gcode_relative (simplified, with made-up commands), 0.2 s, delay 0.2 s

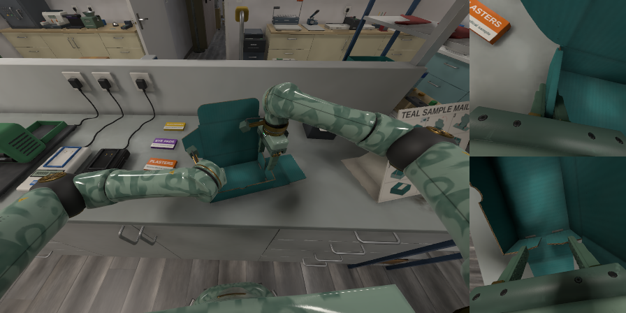R 494 -143 79, -1 3 -100, 98 18 0, 73. L 459 65 24, 57 10 -82, 17 -98 0, 9. Base. Head -5 49. Camera 151 -6 484, 66 -6 -75, -8 -100 0

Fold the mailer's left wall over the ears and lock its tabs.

T1 G91 G1 X0.0 Y0.0 Z0.0 A0.0 B0.0 C0.0 S73.6
T2 G91 G1 X0.3 Y0.3 Z-0.3 A0.0 B0.0 C0.0 S7.6
